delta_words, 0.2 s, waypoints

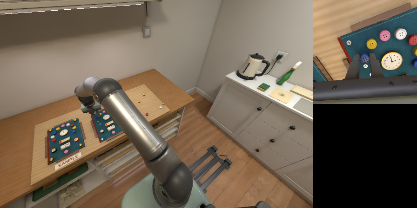R -427 653 515, 0 100 0, 95 0 32, 19. Base. Camera 699, 0 72 70, 100 0 0

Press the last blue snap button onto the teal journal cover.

R down 13 tipaway 0 close 19
